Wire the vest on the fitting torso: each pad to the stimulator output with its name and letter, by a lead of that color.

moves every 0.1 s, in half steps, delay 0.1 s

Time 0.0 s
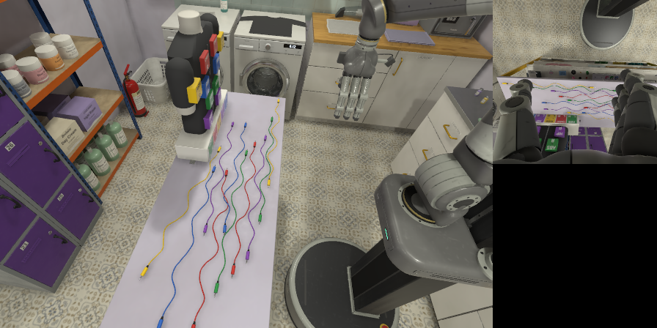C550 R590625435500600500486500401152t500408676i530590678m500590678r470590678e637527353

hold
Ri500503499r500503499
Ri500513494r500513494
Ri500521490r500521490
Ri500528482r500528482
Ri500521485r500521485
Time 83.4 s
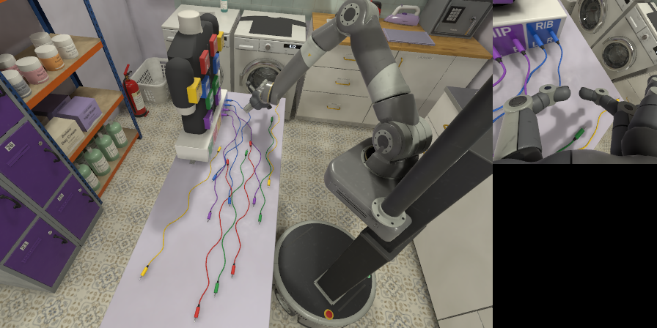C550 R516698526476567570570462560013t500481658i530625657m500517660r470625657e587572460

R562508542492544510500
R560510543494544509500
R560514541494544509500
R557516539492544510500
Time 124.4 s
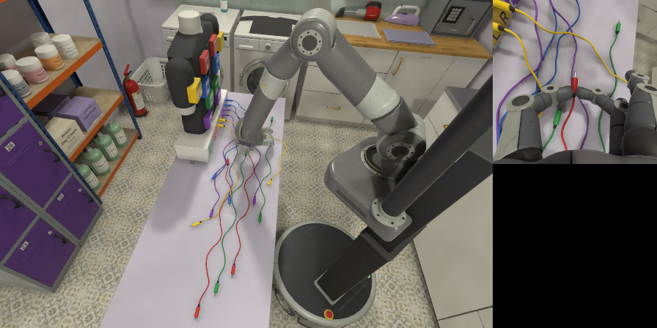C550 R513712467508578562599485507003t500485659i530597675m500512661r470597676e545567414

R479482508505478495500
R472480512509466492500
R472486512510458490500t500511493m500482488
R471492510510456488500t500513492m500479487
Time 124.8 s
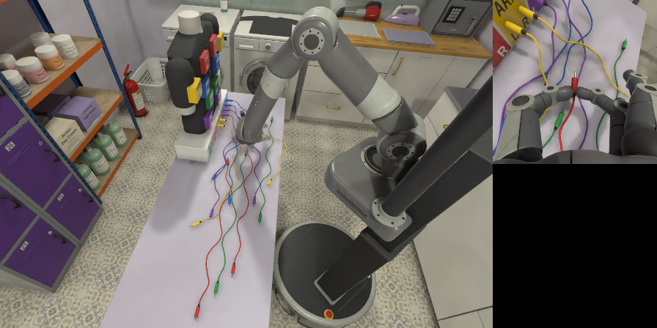C550 R508709469499575566595480524003t500485659i530594676m500512661r470594676e545565413

R471494510510456488500t500515490m500477484
R471494510510456488500t500516489m500474482
R472496512510456490500t500518488m500472479
R472498512508454490500t500519487m500471478e509502523
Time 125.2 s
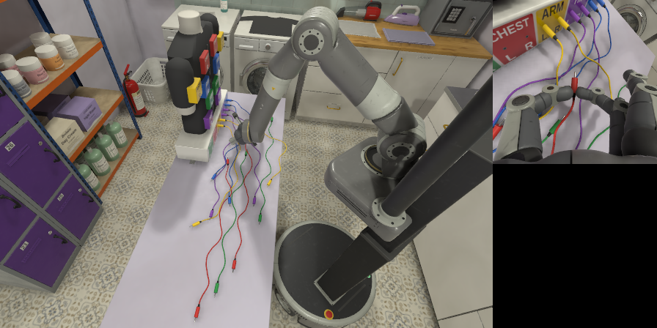C550 R501707472484571569579468552003t500485659i530595676m500512661r470594676e545565412

R472500512508454490500e512502528
R472500512510456490500e510504529
R472502512510456490500
R470504512510456488500
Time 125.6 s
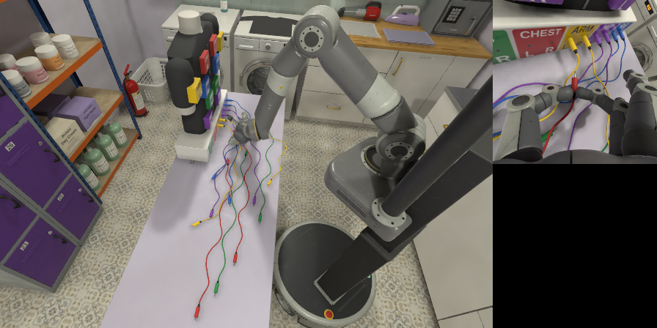C550 R495707474468569566557459571003t500485659i530595676m500512661r470594676e547566417

R470504512508456488500
R470504512508456490500
R470506512508456490500
R470508512507462492500
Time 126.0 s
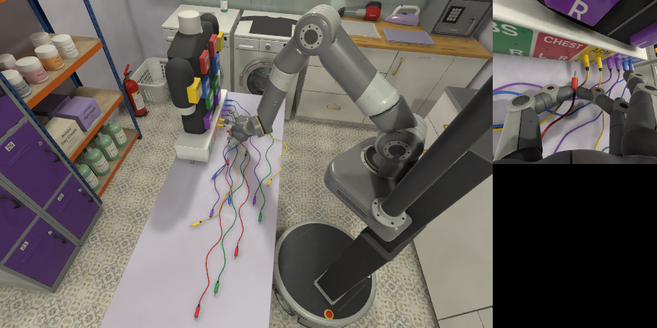C550 R488708476452568556523448582003t500485659i530595676m500512661r470594676e549567424

R469510508503476495500
R477508505502490498500
R488504502t500517488i500499500m500473480
Rt500516490m500475483r500499500
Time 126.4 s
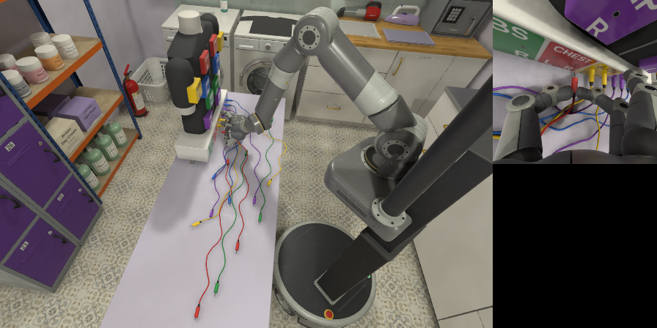C550 R482710478447568550508445583003t500485659i530595676m500512661r470594676e550570428

Rt500513492i500496502m500480487r500496502
Rt500509494m500485491
R496500501t500510494i500499501m500484491r500499501
R491500504i500501499r500501499
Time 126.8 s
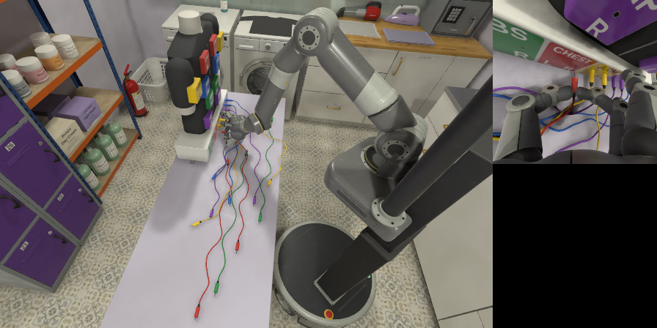C550 R482710478447568550508445583003t500485659i530591678m500512661r470591678e550570429

R491500504500498502500
R494500501
R494500501i500502499m500484490r500502499
R488500500
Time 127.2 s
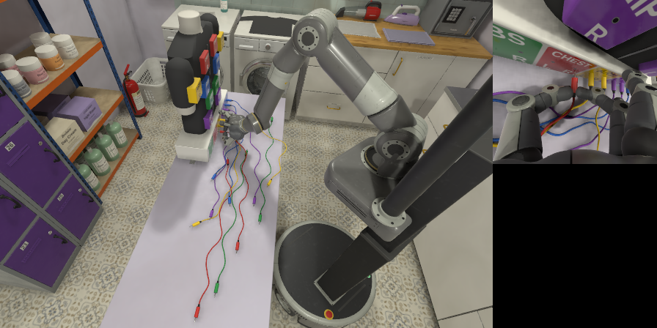C550 R480710479446568550508445583003t500485659i530592677m500512662r470592677e550571429

R488500500
R492498502
R496498501
Rt500512492i500501500m500481488r500501500
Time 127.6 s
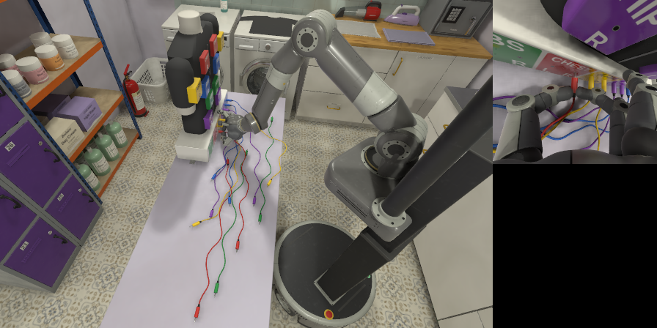C550 R478710479446568550508445583003t500485659i530594676m500512662r470593676e549572429

R494500501t500514491m500478486
Rt500516490m500476483
R496498501500500500500t500517489m500473481
Rt500519487m500471478
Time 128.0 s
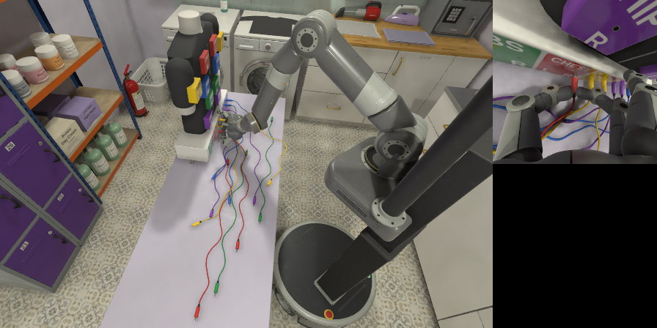C550 R478710479446568550508445583003t500485659i530595676m500512662r470595676e549572429

R494498501t500520486m500469477
R492500502
R490498502
R488498500
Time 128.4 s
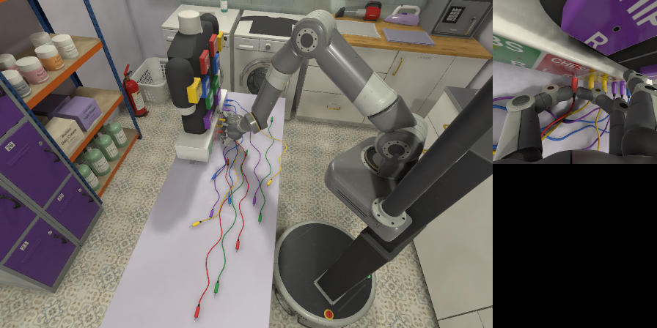C550 R478711479446568550508446583003t500485659i530595676m500512662r470595676e549572428

R488498500
hold
hold
R498498500
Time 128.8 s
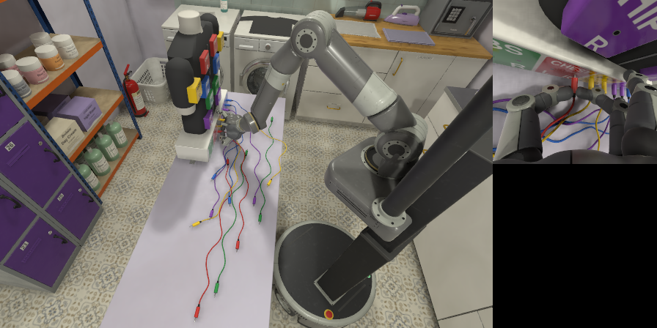C550 R477710479446568550508445583003t500485659i530595676m500512662r470595676e548572428

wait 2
Rt500511494m500483490
Rt500500499m500499500
Rt500498500m500501500
Rt500497500m500503500
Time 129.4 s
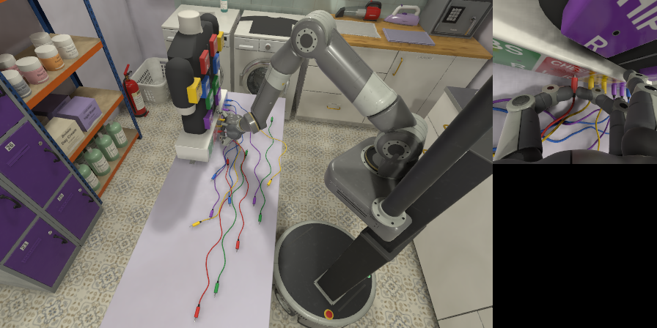C550 R477710479446568550508445583003t500485659i530595676m500511662r470595676e548572428

Rt500496500m500505500
R502500500t500495500i500509496m500507500r500509496
R502500500t500497499i500519490m500504499r500518490
Rt500499500i500520489r500523486
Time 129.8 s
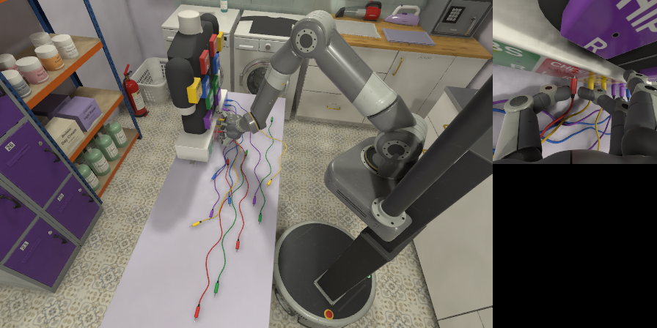C550 R477710479446568550508445583011t500481659i530596676m500516662r470596676e548572428

Rt500501500i500516490m500500499r500519487
Rt500501500i500509493r500514490
R502502502i500506495r500508493
R507506503500502502500i500507494r500505496
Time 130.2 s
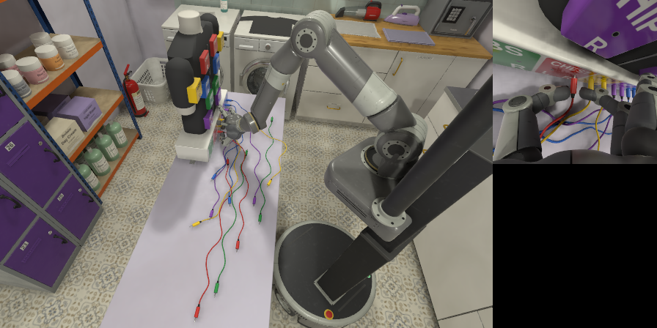C550 R477710479446568550508445583014t500480658i530617664m500517661r470619661e548572428

R509510504501502504500i500506495
R509512506501502506500
R509510506i500502498
hold
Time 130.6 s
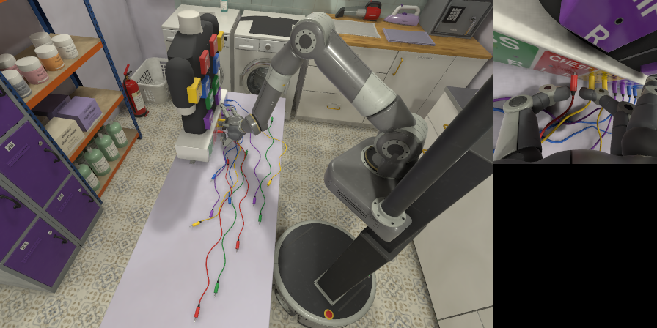C550 R478712480445566551511445583013t500480658i530624658m500517661r470625657e548574431

hold
Ri500503497
hold
hold
Rt500504500i500503497m500495500
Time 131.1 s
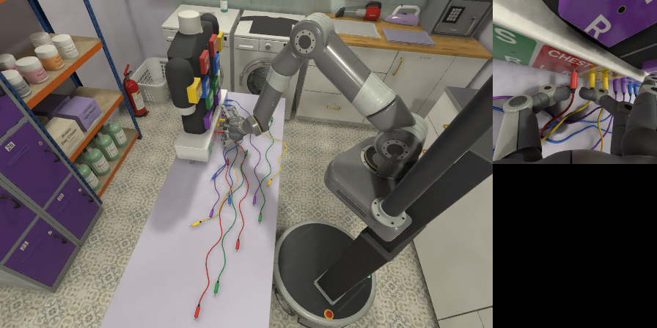C550 R479713480445566551511445583013t500480658i530622659m500517661r470624657e549574431

Rt500505500m500494500
hold
Rt500505499m500494499
Rt500499499i500503497m500494499
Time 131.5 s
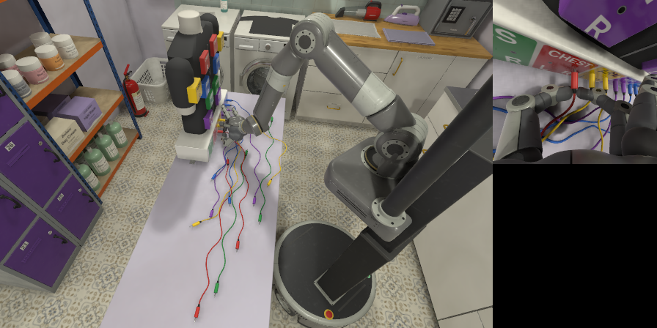C550 R479713480445566551511445583004t500484658i530621660m500512661r470624657e549574431

Rt500504497i500502499m500491495r500498501
Rt500510494i500498502m500483490r500495504
Rt500515491i500494505m500478485r500492507
Ri500492506r500492506
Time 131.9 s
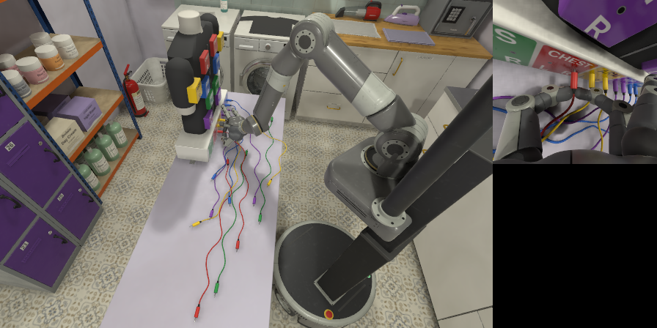C550 R479713480445566551511445583000t500485657i530621660m500509660r470621660e549574431

R498498500t500515492i500492506m500478485r500492506
R496496501i500492505r500491507
R490496500t500515491i500492505m500477484r500496503
R482498500t500517490i500492505m500474482r500499500
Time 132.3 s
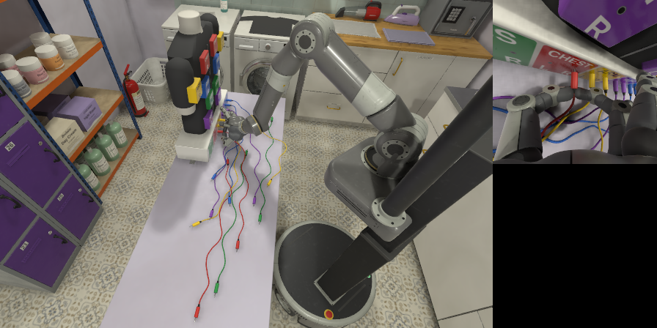C550 R479713480445566551511445583000t500486657i530611668m500509660r470608670e549574431

R476498501t500518489i500492505m500472480
R471496500i500492505m500472480
R467496501r500495503
R469498500i500496502r500492504
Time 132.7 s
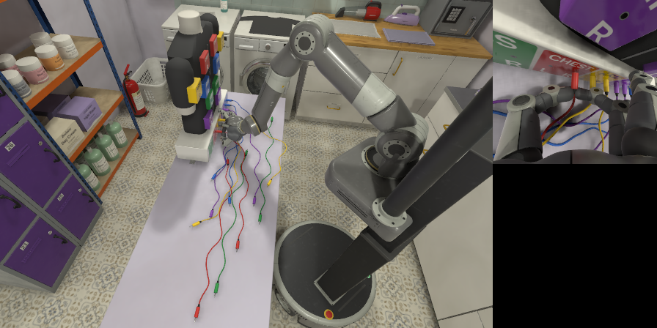C550 R477713480445566551511446583000t500487656i530602673m500509659r470608670e548575430

R473496499
R475496499
R490494500i500498500r500495502
R502494502
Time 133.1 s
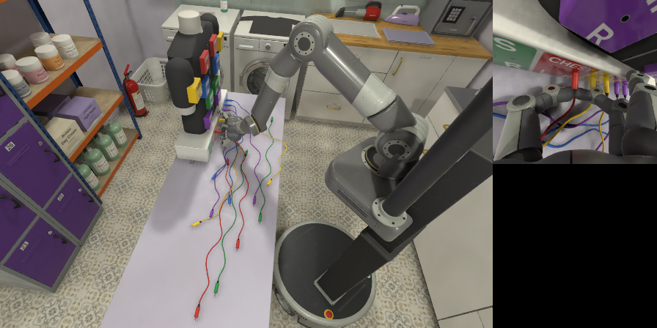C550 R477713480445566551511446583000t500487656i530599675m500509659r470599674e547575430

R504494501i500497501r500496502
R504496501
hold
hold
R502496502t500516490i500502499m500475482r500502499
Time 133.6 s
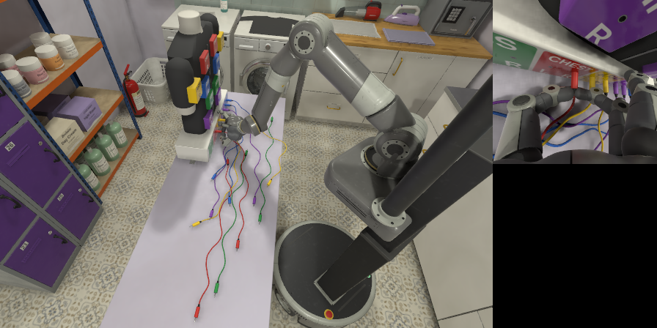C550 R477713480445566551511445583000t500487657i530596676m500509659r470595676e548575431

Rt500508495i500513493m500487491r500514492
Rt500498499i500521488m500503498r500517491
R502498500t500495501i500519489m500508501r500522487
Rt500494501i500516489m500509501r500519487
